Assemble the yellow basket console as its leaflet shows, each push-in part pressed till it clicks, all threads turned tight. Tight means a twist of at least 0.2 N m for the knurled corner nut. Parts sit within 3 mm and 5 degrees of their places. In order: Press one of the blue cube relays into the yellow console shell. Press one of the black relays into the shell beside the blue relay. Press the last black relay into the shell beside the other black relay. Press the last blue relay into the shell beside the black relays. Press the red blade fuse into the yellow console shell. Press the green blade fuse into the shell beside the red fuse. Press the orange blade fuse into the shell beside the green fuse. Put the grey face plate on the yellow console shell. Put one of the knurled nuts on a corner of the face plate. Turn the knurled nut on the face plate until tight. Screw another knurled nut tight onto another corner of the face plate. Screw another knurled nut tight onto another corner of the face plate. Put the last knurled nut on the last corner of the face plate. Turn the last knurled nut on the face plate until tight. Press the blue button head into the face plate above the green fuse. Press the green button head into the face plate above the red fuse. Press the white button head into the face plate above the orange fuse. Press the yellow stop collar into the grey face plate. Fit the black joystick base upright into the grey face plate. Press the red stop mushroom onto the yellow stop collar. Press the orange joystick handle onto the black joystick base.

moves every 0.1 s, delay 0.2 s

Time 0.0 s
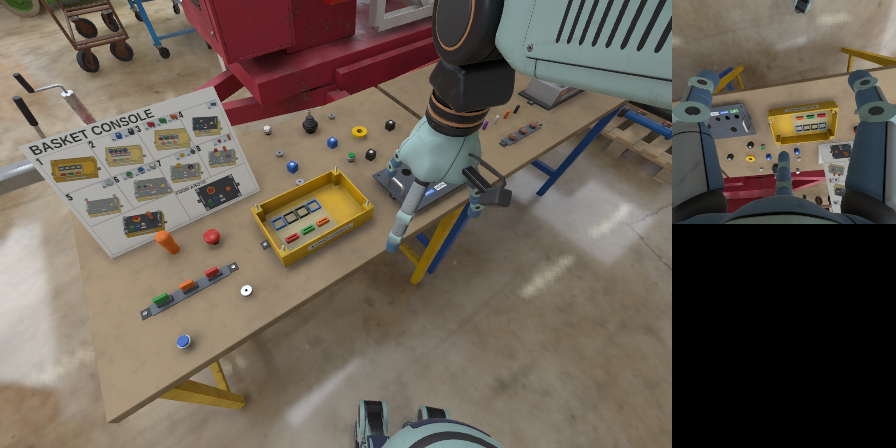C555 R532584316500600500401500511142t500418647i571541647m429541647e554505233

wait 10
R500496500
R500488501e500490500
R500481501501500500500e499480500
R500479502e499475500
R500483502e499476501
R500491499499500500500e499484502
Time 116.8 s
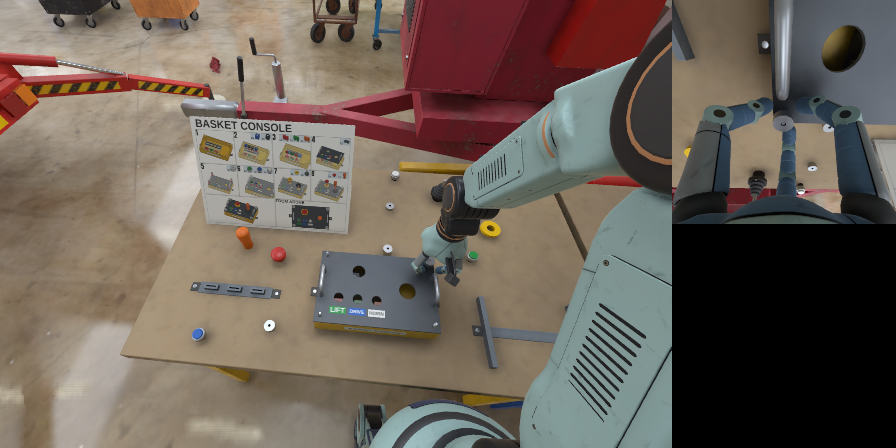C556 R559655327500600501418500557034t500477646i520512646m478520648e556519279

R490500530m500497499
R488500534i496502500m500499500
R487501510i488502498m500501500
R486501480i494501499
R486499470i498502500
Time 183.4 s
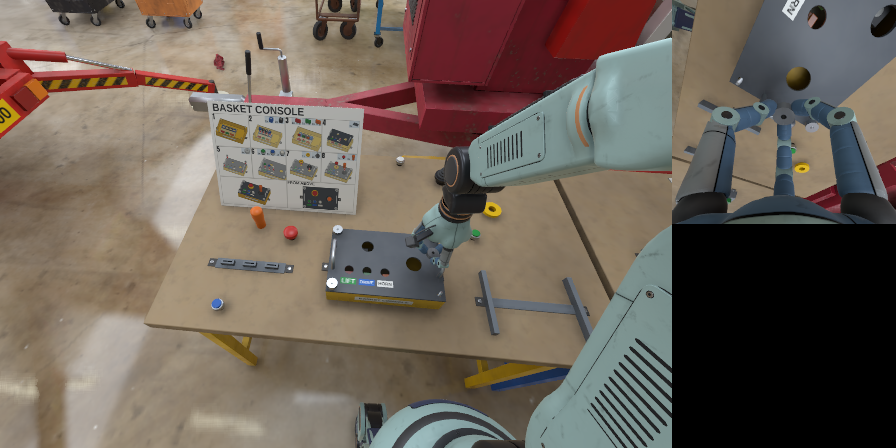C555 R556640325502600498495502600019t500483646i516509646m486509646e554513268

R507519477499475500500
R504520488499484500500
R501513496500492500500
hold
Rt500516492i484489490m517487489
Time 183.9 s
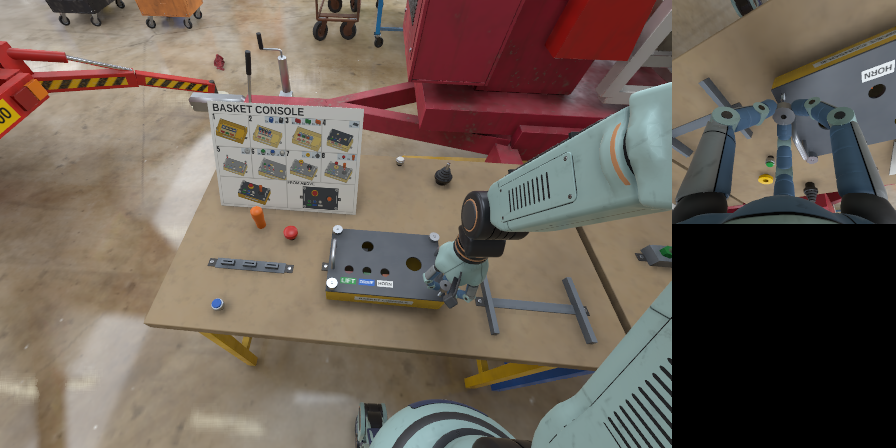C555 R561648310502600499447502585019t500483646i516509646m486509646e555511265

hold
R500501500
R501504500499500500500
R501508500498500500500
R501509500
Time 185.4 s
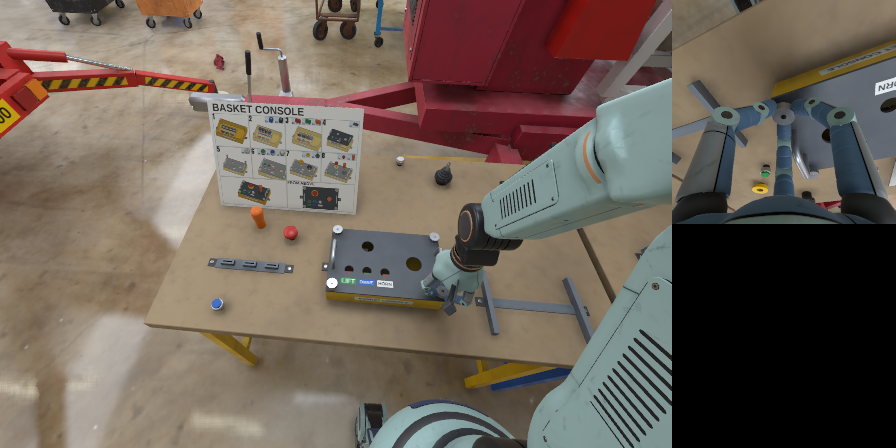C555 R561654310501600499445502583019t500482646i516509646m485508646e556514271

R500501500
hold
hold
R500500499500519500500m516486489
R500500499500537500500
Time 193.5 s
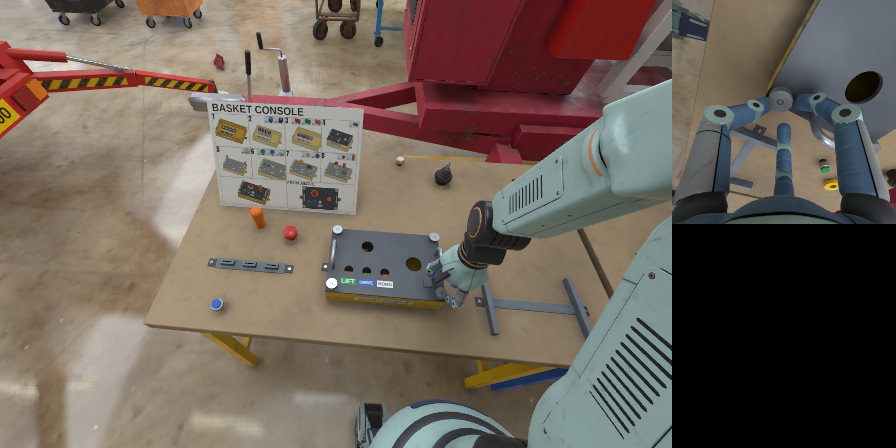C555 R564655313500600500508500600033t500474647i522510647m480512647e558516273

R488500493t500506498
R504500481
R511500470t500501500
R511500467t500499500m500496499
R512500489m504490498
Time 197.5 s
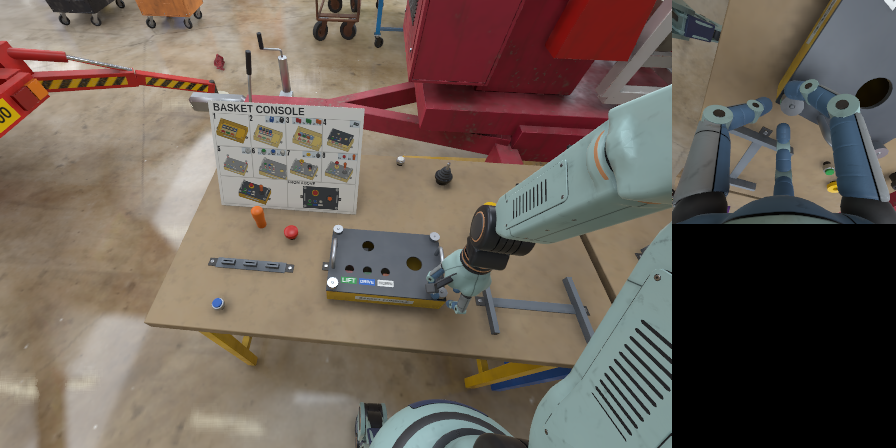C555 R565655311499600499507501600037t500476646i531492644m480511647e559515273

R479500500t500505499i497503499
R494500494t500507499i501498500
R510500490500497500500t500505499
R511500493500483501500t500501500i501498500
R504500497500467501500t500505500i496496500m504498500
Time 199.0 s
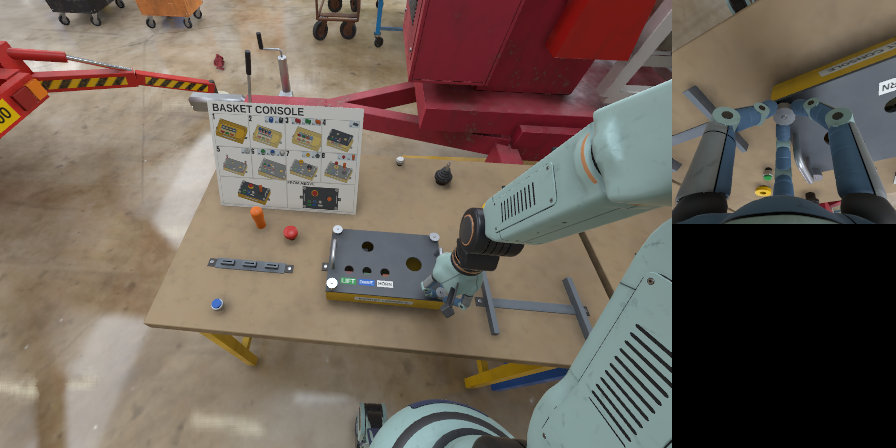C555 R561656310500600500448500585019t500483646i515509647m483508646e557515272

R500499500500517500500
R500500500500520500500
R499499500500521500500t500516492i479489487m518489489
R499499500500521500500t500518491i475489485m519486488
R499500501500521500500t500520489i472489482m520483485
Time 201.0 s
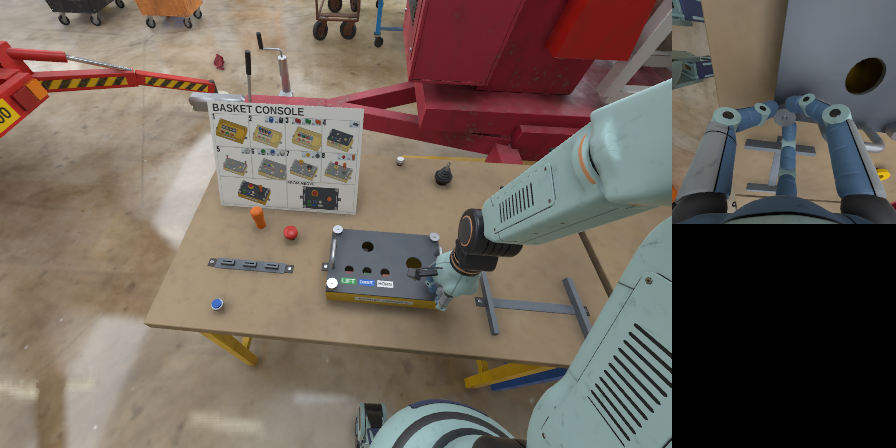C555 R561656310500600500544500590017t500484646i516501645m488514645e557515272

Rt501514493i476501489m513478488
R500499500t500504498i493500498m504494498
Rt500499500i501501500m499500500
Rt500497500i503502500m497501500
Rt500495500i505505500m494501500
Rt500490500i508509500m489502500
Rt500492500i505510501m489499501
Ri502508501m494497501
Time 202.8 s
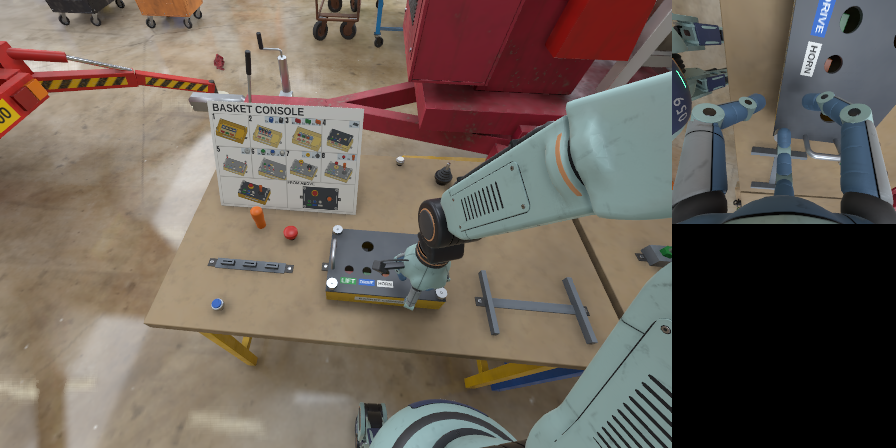C555 R539647310501600500544500590048t500468646i528516646m473516646e548511264

R437502499500499501500
R438503499500498501500
R437504498
R438504499500499502500
R437505499
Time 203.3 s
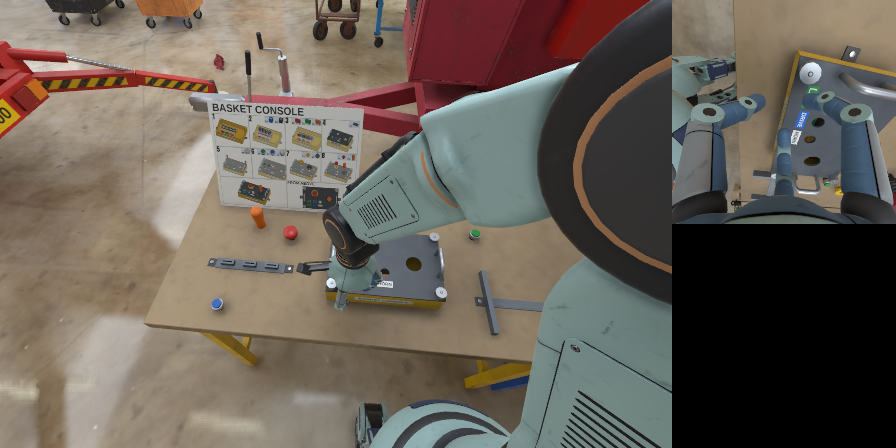C555 R505647309501600500541499591048t500468646i528516646m473516646e534515268

R437506499499498501500
R436506499
R436507499500499501500
R438508499500499501500
R439509499500499501500
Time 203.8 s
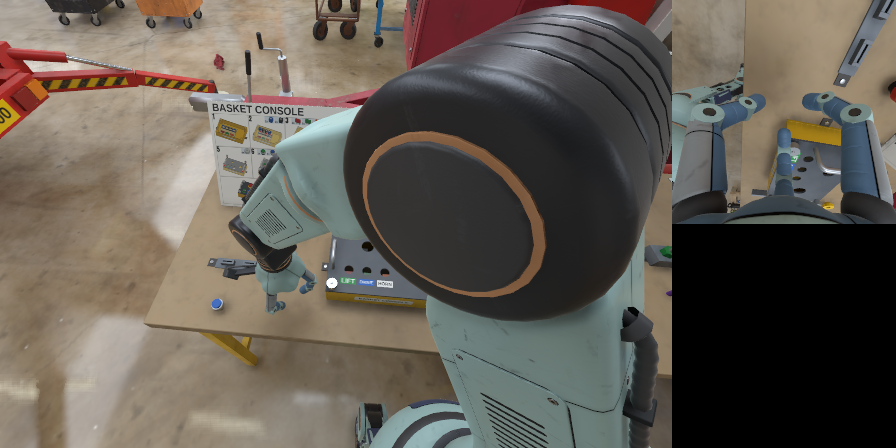C555 R470649309501600499539500592048t500468646i528516646m473516646e515523272

R439510499500499502500
R442511499500498502500
R453513500
R468513500
R485507500
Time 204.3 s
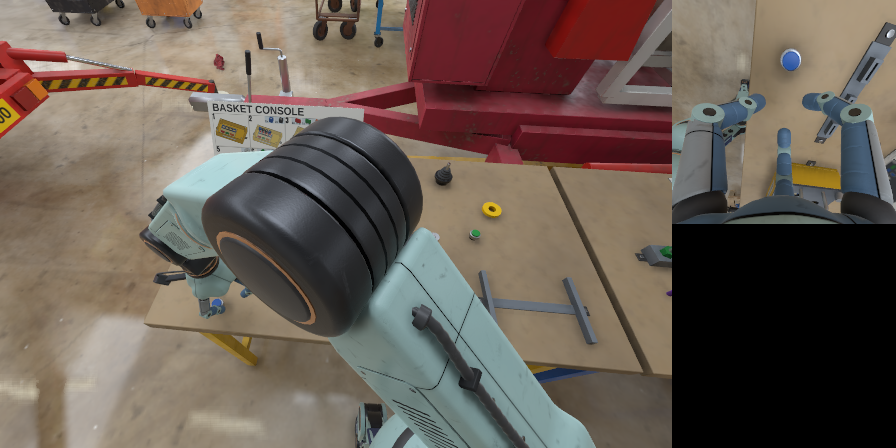C555 R437654309501600499537500593048t500468646i528516646m473516646e495538274

R496502500
hold
hold
R500507502
R499513503501499499500
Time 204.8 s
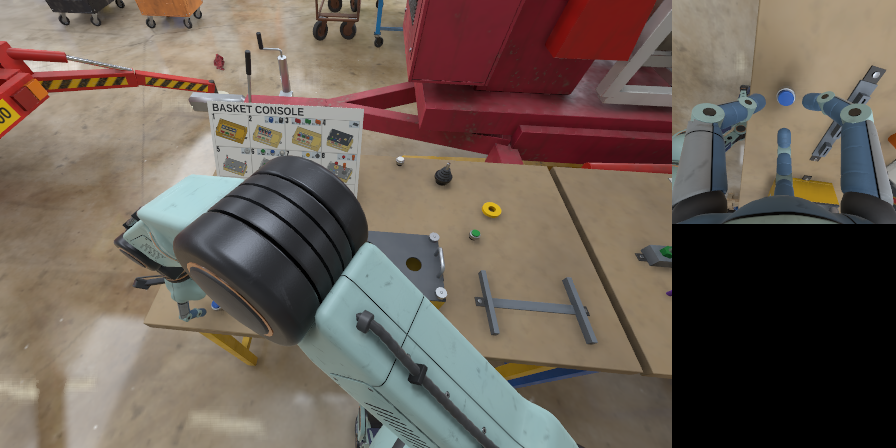C555 R428657309500600499536501593048t500468646i528516646m473516646e490544274

R499516502
R500517500
R500516500
R500513500
R500508500
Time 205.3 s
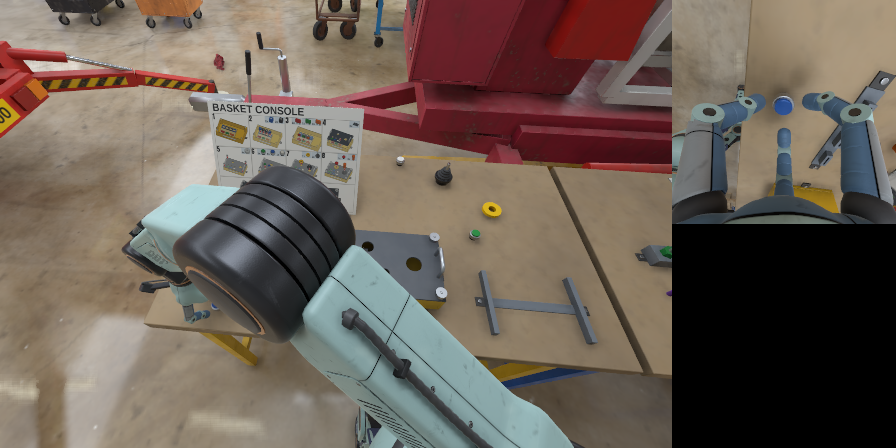C555 R428664309501600500535499594048t500468646i528516646m473516646e487548276

hold
hold
Rt500504500i496498500m504497500
hold
Rt500504500i496498500
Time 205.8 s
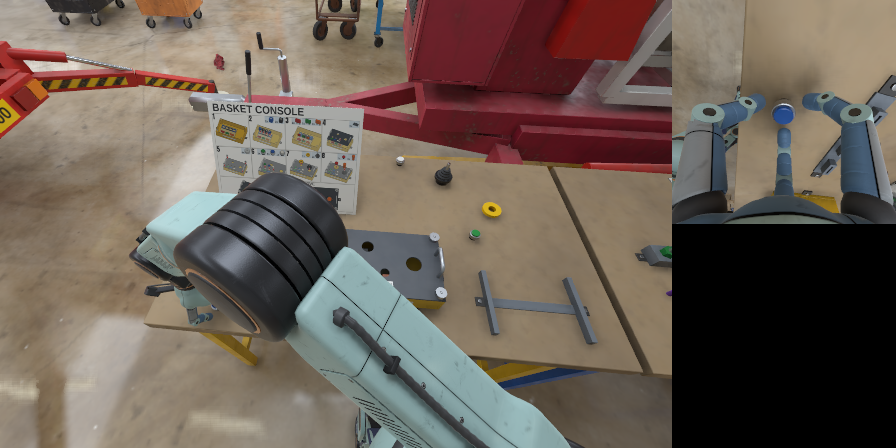C555 R428668309501600500535499594048t500468646i528516646m473516646e486550276

Rt500504500i496498500m504498500
Rt500504500i496498500m504498500
Rt500504500i496498500m504498500
Rt500504500i496498500m504498500
Rt500504500i496498500m504498500
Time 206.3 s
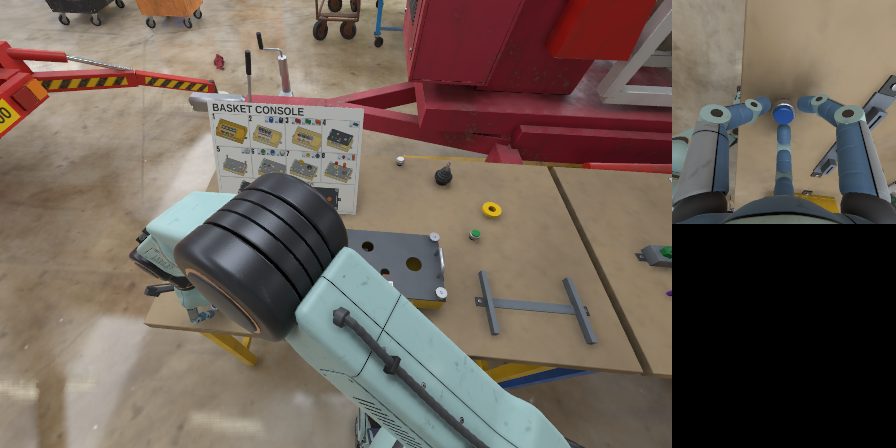C555 R428668309501600500535499594034t500475646i522513646m479512646e486550276

Rt500504500i496498500m504498500
Rt500504500i496498500m504497500
Rt500503499i496497498m504497498
Rt500510496i487492493m513492493
Rt500516492i479488487m522488487
Rt500519490i477487485m524487485
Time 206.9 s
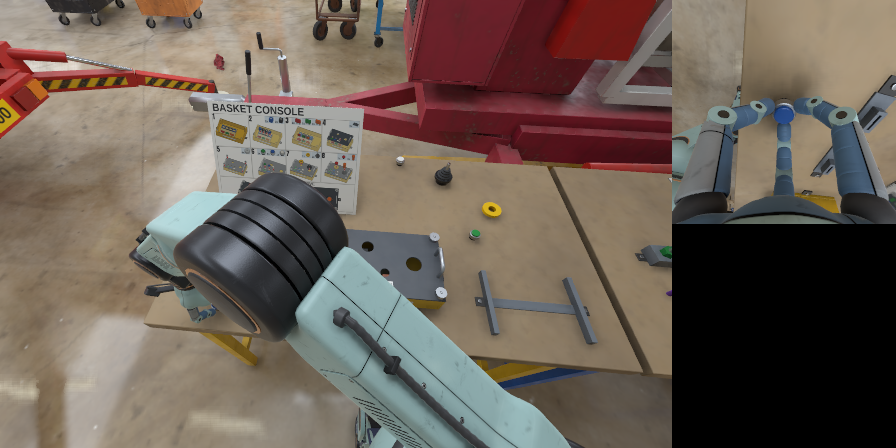C555 R428667309501600500535499594026t500479647i518511647m482510647e486550276

Ri478488486
Rt500517491m523487486
hold
hold
R502483501500499500500
R507465502500497500500
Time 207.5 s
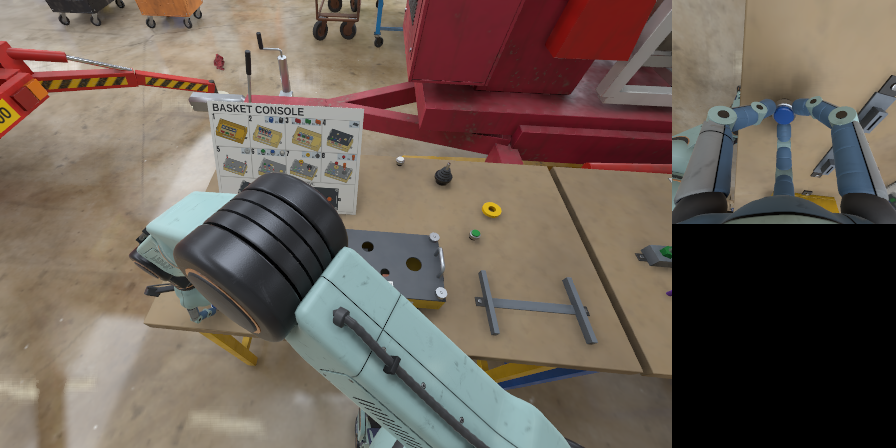C555 R428668309501600500535499594022t500481646i517510646m483510646e486550276

R521459504500490500500
R536461506500482500500
R547467509500478500500
R554473510499477499500
R557478511499477499500
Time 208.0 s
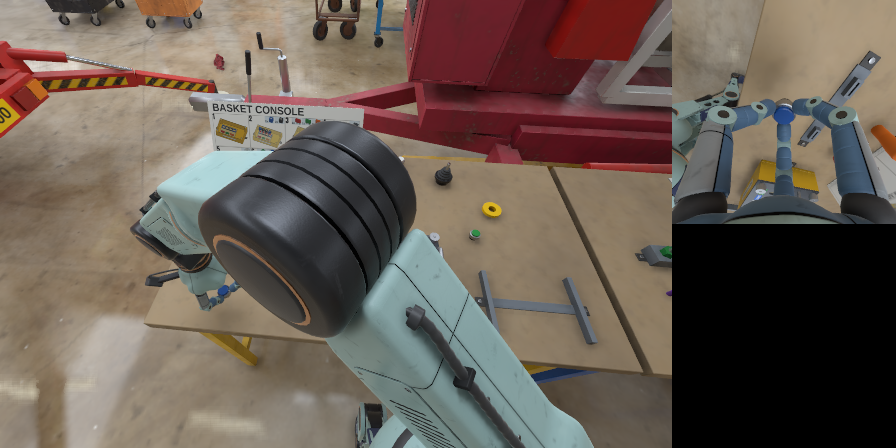C555 R439650311500600501516499599022t500481646i517510646m483510646e496537274

R559482511500477499500
R560487511500477499500
R561489512500476499500
R560492512500477499500
R560496511500477499500
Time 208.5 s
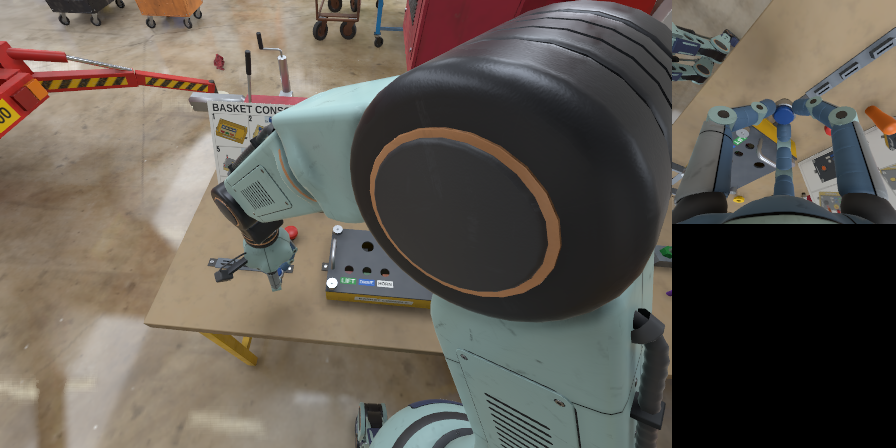C555 R472639317499600501472499596022t500481646i517510646m483510646e518522272

R562500511500477499500
R561504512500477499500
R560511511500477499500
R554517510501478499500
R539524507501483499500
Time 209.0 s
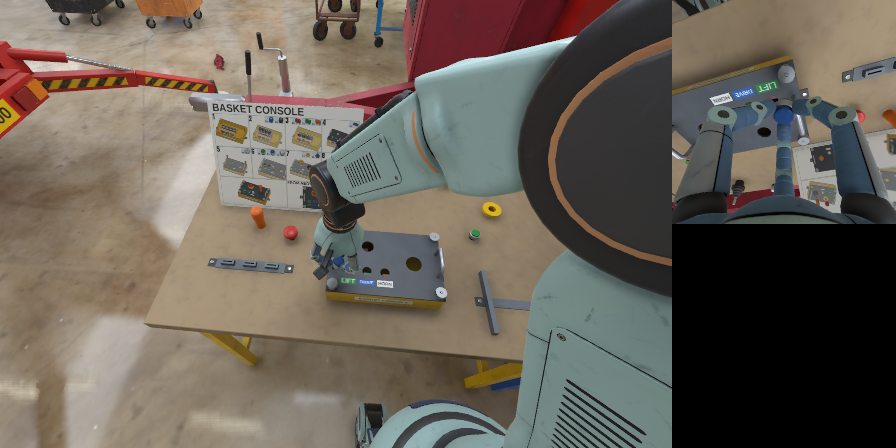C555 R505639323499600500434499575022t500481646i517510646m483510646e535515270

R522526504500489498500
R509516503500494498500
R502506501
R500501499501500500500
R500500499
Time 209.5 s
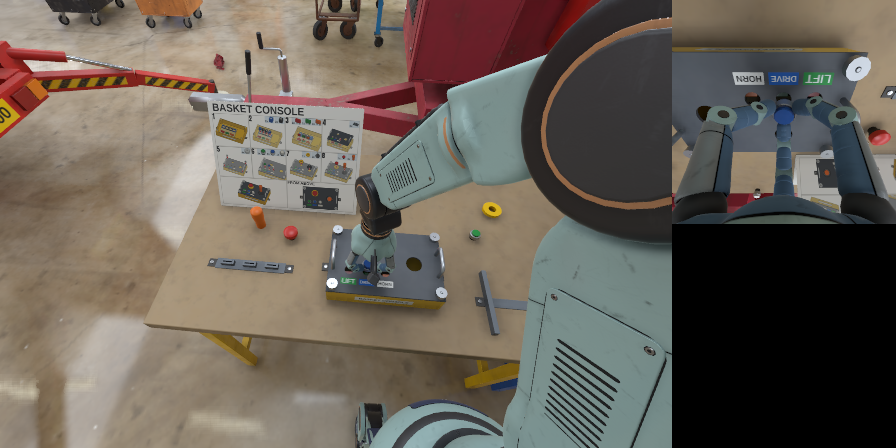C555 R520649325500600500419500558022t500481646i517510646m483510646e539518276

hold
hold
R500504501499500498500
R500509501499500497500
R500511501499500498500i478489487m523487485
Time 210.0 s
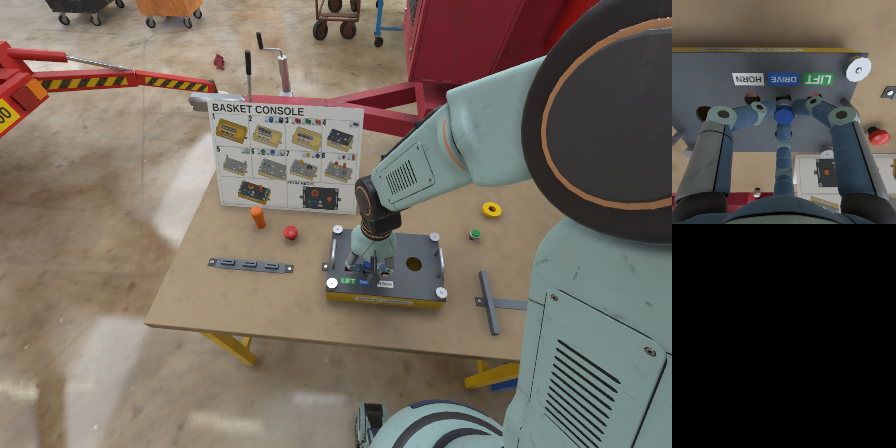C555 R519649325500600501419499558022t500481646i517510646m483510646e539518276

R500509500
R500505500
hold
hold
R500505500
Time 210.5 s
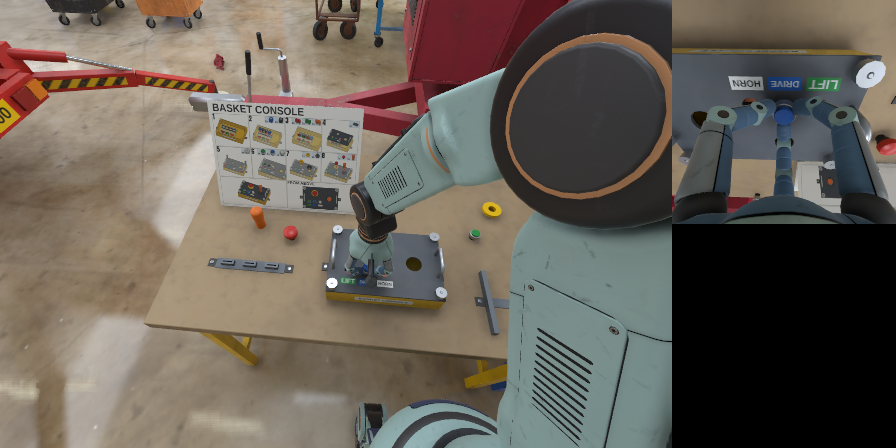C555 R520654326503600500419502558022t500481646i517510646m483509646e537520280

R500508500
R500509500
R500509500
R500508500
hold
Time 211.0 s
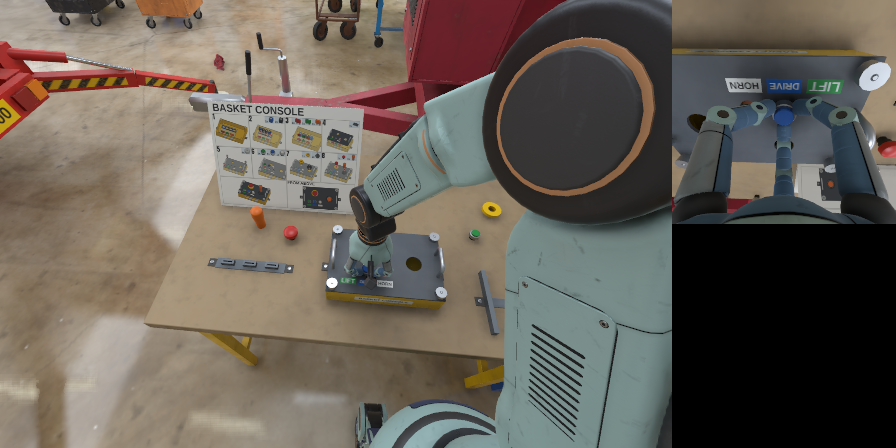C555 R519656326503600500419502558022t500481645i517510645m483509646e537521281

hold
R500502500t500509496i489494495m512494494
R500500501t500500501i499500500m501500500
R500500501t500498500i502501500m499501500
Rt500496500i503502500m497502500
hold
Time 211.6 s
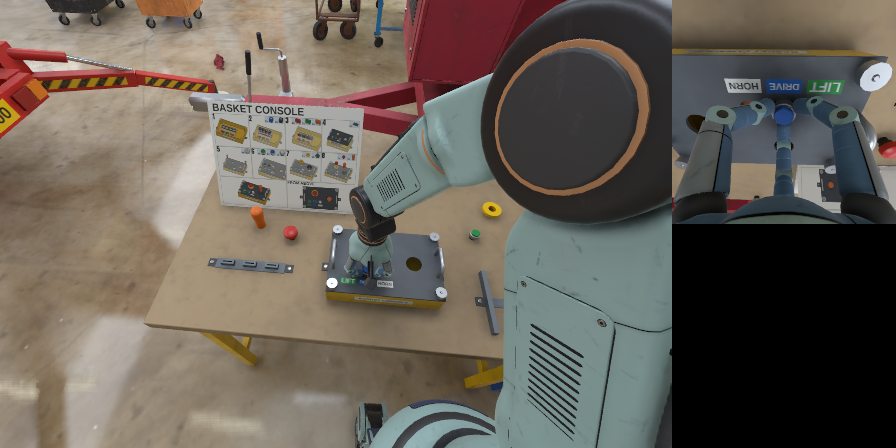C555 R519656326503600500419502558025t500479646i518510646m482510646e537521281

Rm498501500
Ri502501500m498501500
Rm498501500
R501498500t500495500i505503500m494503500
R507486503t500493501i506504501m494504501
R515474507
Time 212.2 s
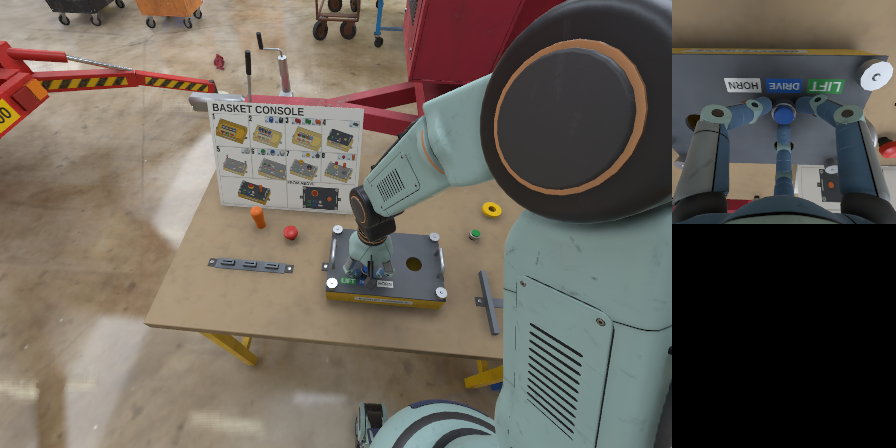C555 R520656326503600500419502558033t500476646i521512646m479512646e537521281

R532471514i503502501
R548476520t500498500m498501500
R556481524500500500500i501501500
R558485525
R559489526500500500500
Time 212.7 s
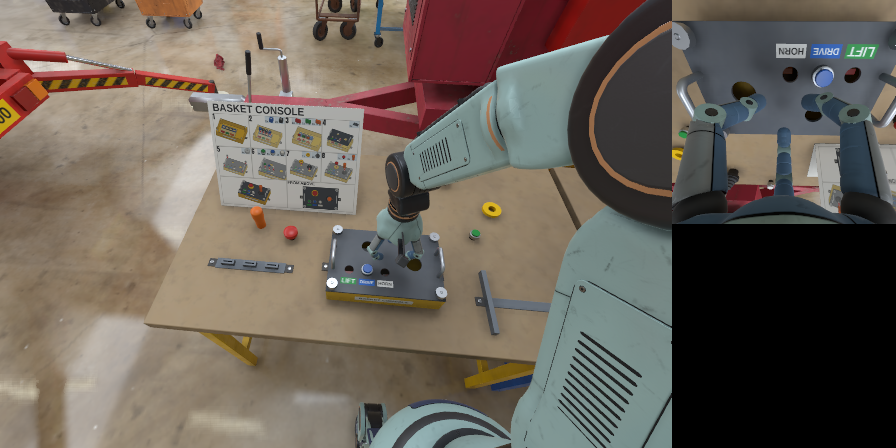C555 R536643333502600500419501558046t500468647i527516647m473516647e545517276

R559493526
R561497526
R561501526
R560507526501500500500
R559513526
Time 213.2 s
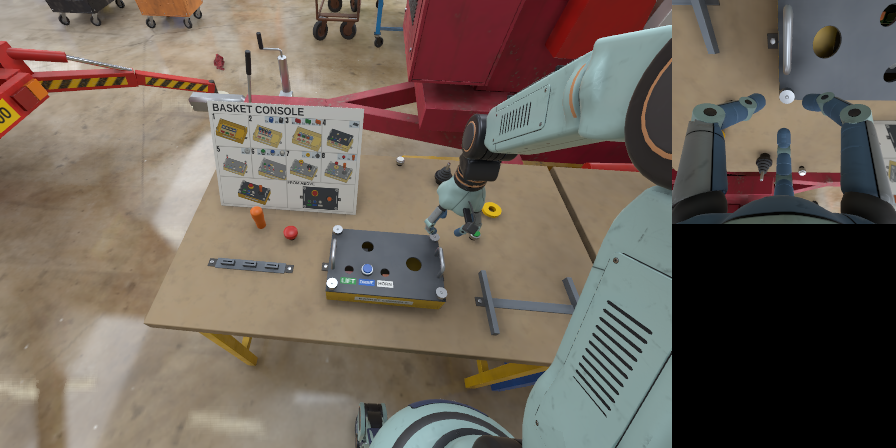C555 R569638346501600500419501558048t500468647i527516646m472516647e558519280

R553524523
R545534520
R531538513
R516535506
R505521502
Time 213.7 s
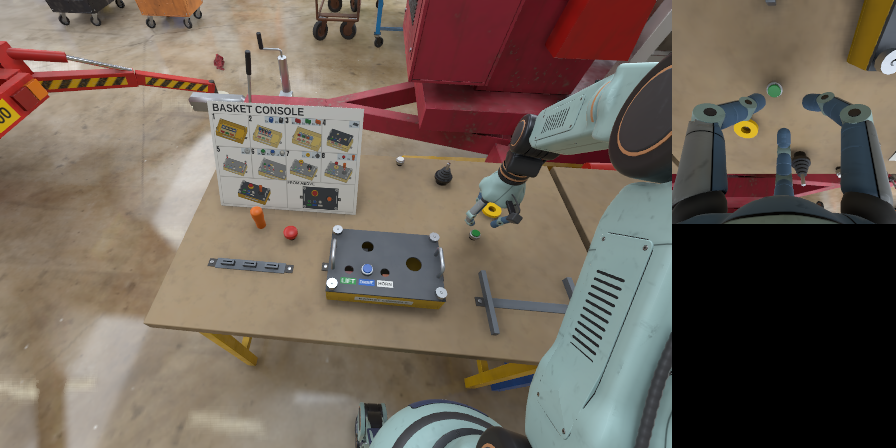C555 R598650358500600500419500558048t500468647i527516646m472516647e573532293

hold
R499501500500500500500
hold
hold
R500511499
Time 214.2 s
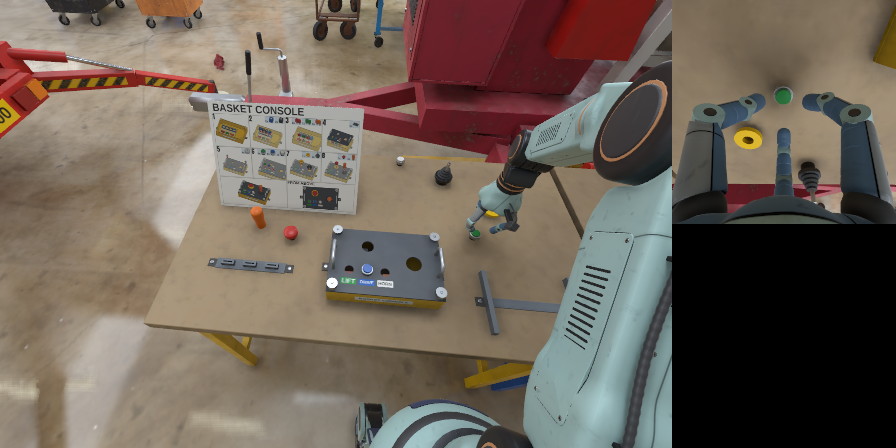C555 R600658359500600500419500558048t500468647i527516646m472516647e576538298

R500521497
R501524498500501500500
R500520499
R500512499
hold
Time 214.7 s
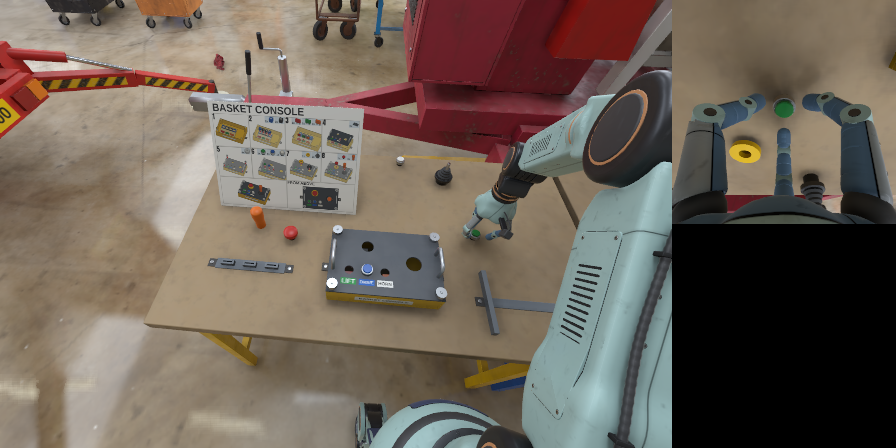C555 R600666358500600500419500559048t500468647i527516646m472516647e577542300

hold
Rt500505500i496497500m504498500
hold
Rt500505500m504498500
Rt500505500i496498500m504498500
Rt500505500i496498500m504498500
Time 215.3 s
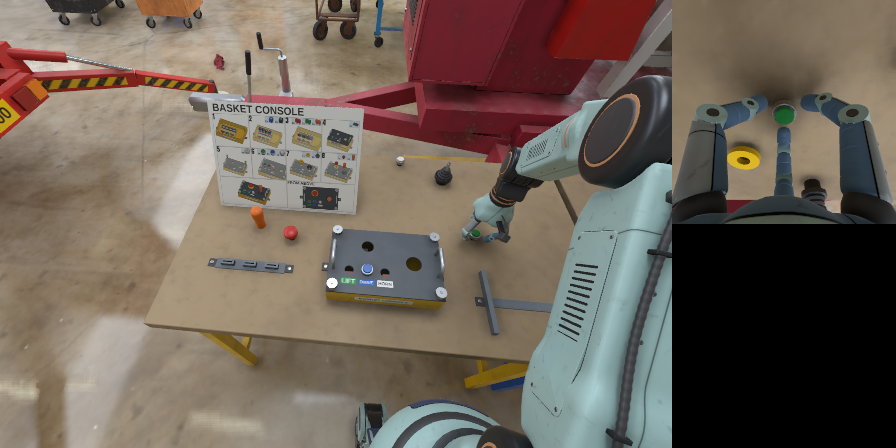C555 R600668358500600500419500559042t500472647i525514646m475515647e578544301

Rt500505500i496498500m504498500
Rt500505500i496498500m504497500
Rt500505500i496498500m504497500
Rt500505500i496498500m504497500
Rt500501499i499499499m502499499
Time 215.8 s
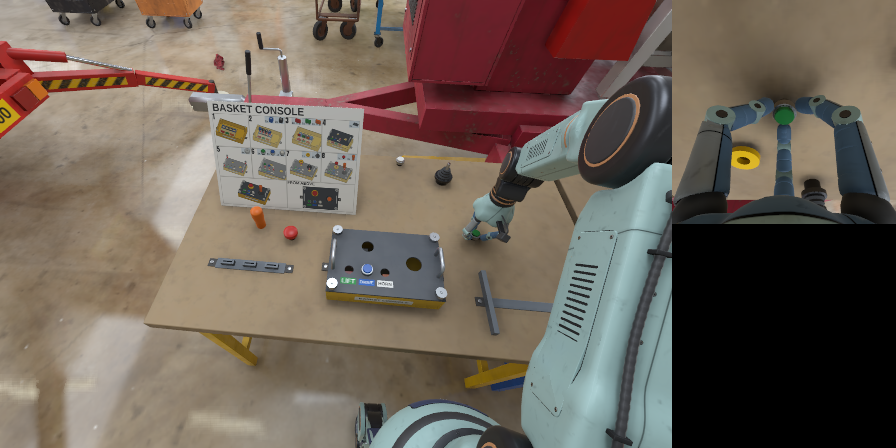C555 R600668358500600500419500559029t500479647i520512646m480512647e578544301

Rt500508496i490494495m510494495
Rt500515492i481489489m519489489
Rt500519490i476486485m524486485
Ri477487486m523487486
hold
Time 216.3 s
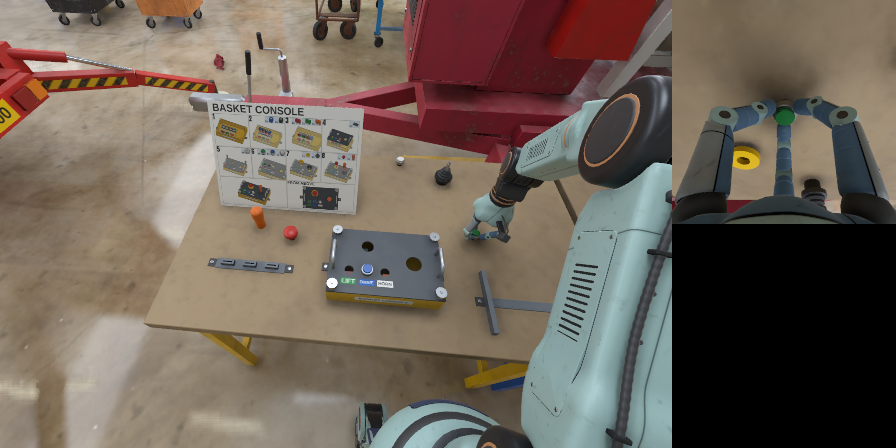C555 R600668358500600500419500559023t500482646i517510646m482510646e578544301

hold
R499481500
R495462499
R483453494
R471455489
R458462485
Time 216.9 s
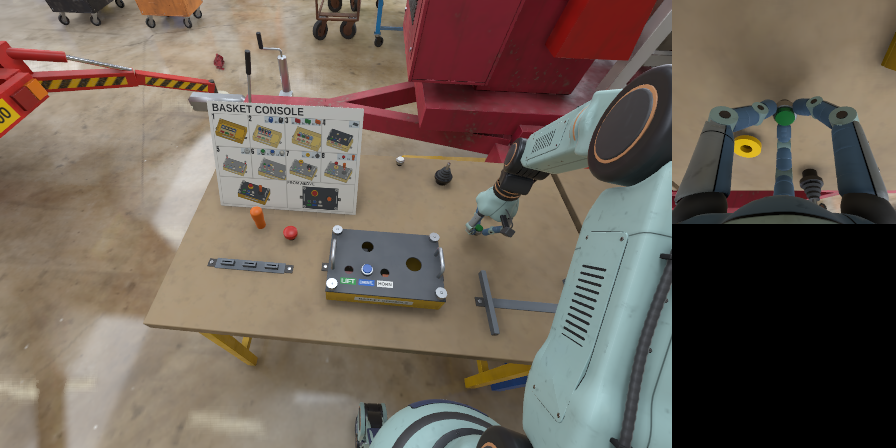C555 R599659358500600500419500559023t500482646i517510646m483510646e576538298

R448471482
R443481480
R442488479
R440494478
R440498478
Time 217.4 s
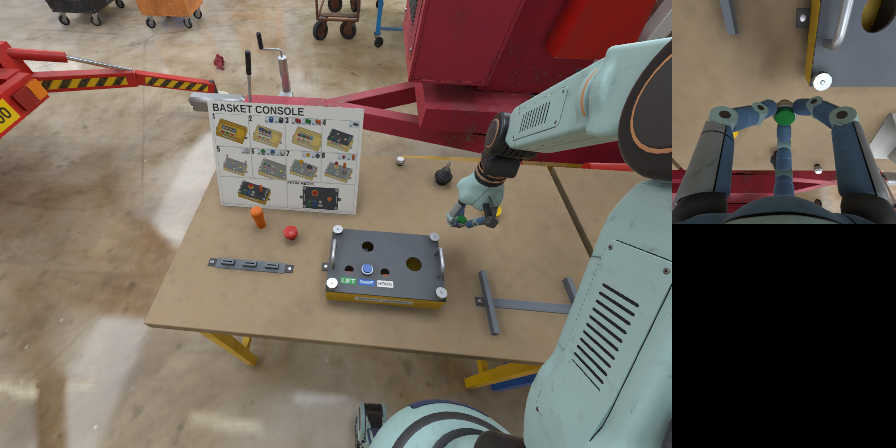C555 R576641350501600501419500559023t500482646i517510646m483510646e562523284

R440501478
R439504479
R439506479
R441508479
R441512479
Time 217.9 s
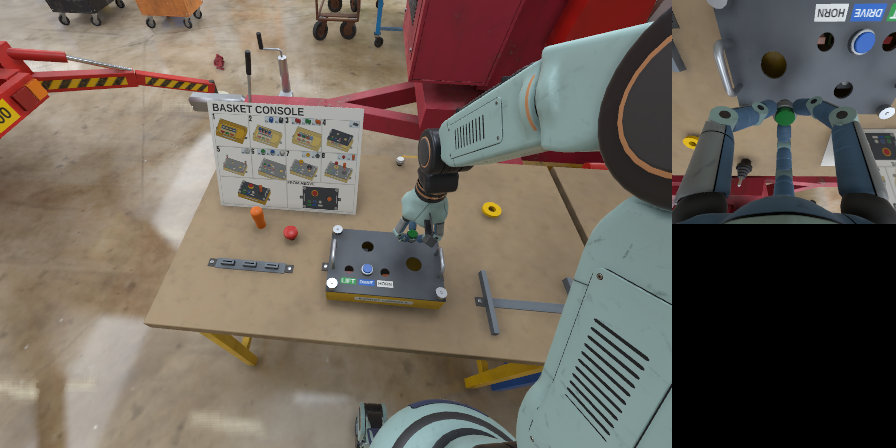C555 R543640338501600500419501559023t500482646i517510646m483510646e549517276

R444515479
R455516484
R469516489
R483511494
hold
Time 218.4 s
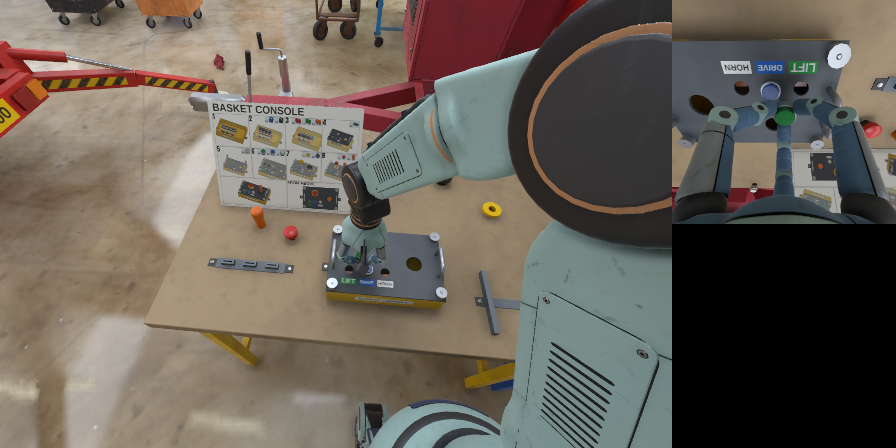C555 R513646328501600500419501559023t500482646i517510646m483510646e537518276

hold
hold
R500505500
R500509500
R500511500
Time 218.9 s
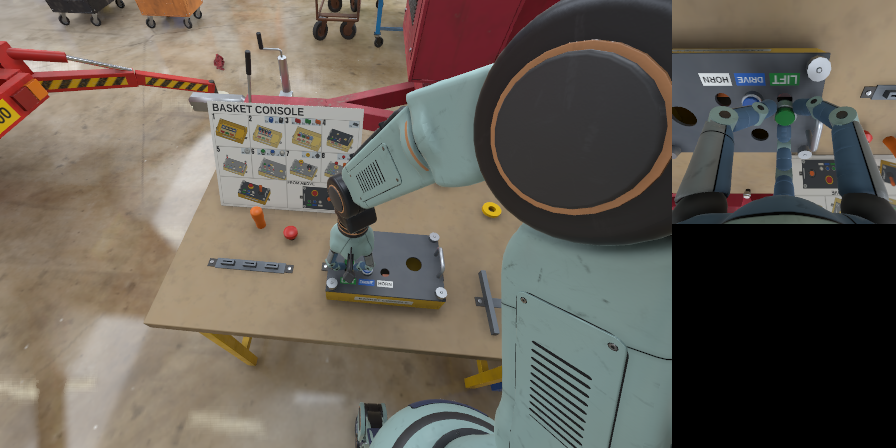C555 R509649326500600500419500559023t500482646i517510646m483510646e534520278

R500510500
R500506500
hold
R500501500
hold
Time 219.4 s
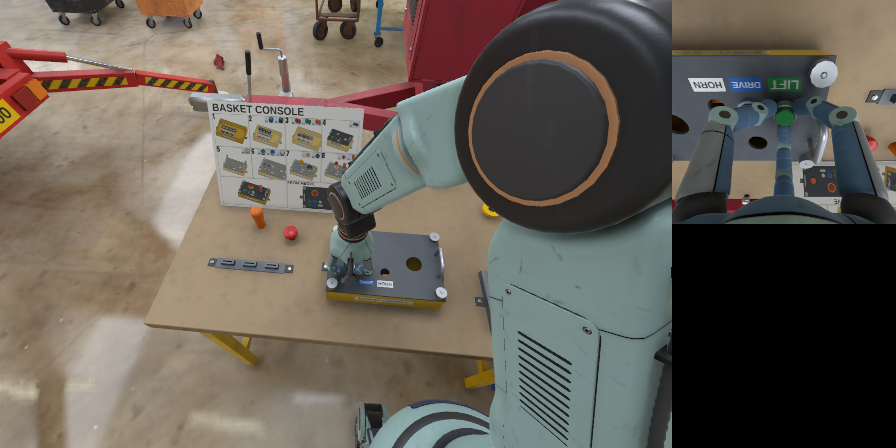C555 R509654327500600500419500559023t500482646i517510646m483510646e533522280

hold
R500504500i477488487m522486486
R500508500
R500510500
R500509500
R500507500
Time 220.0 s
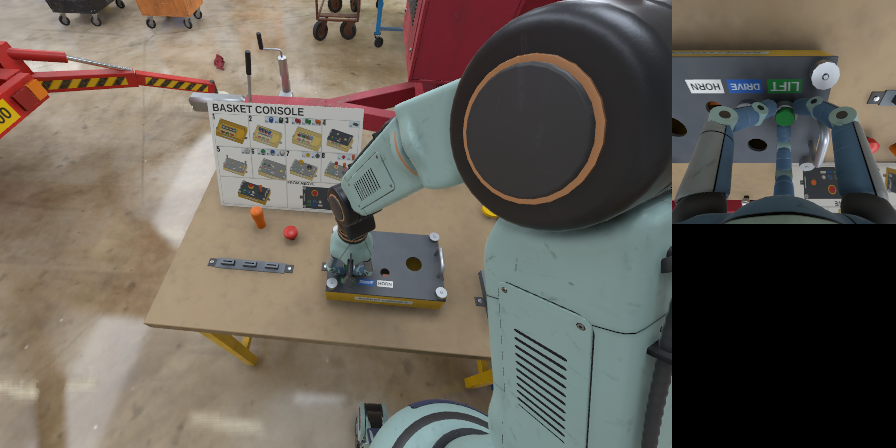C555 R509655327500600500419500559022t500482645i517510646m483510646e532522281

R500506500i478487486m523487486
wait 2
R500503500t500509496i488493494m512493494
R500500501t500500501i499500500m501500500
Rt500498500i502501500m498501500
Rt500496500i503502500m497502500
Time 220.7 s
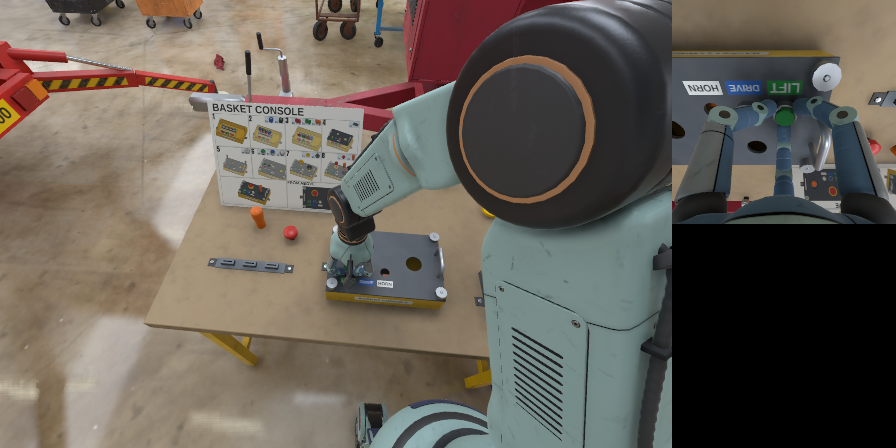C555 R509656327500600500419500559023t500482646i517510646m482510646e532523282

Rt500496499i503502500m497502500
R500500500
Rm498501500
Rt500499500
R500498500t500493500i505503500m494503500
R500485500t500493501i506503501
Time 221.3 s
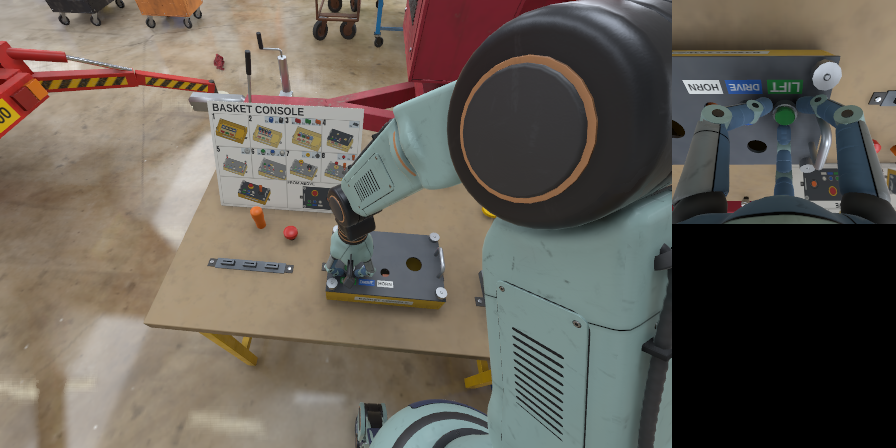C555 R509656327500600500419500559032t500476645i521512646m479512646e532523282

R501472502t500494501m495503501
R507471510501499500500t500497501
R515478521502497500500i501501500
R524487534503495500500i501501500
R530495543503495499500
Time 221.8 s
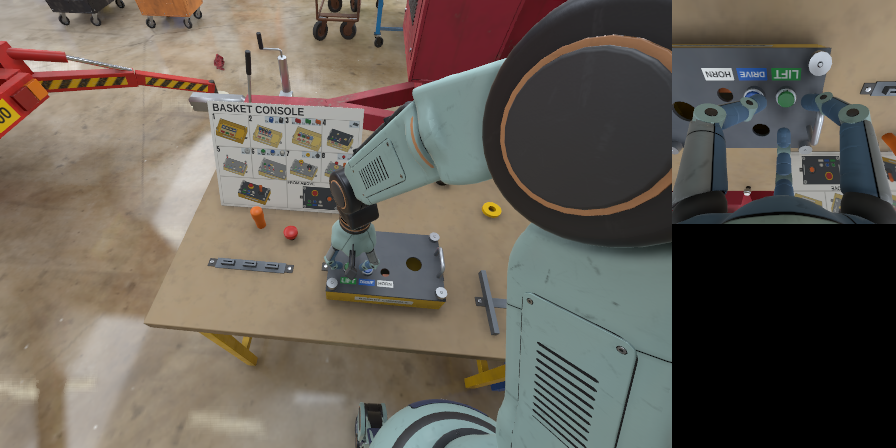C555 R510646329500600501419499558046t500469646i527515647m473515647e536519277

R533504545504495499500
R532510544504494499500
R525515534504495499500
R516517522
R507511511502499500500
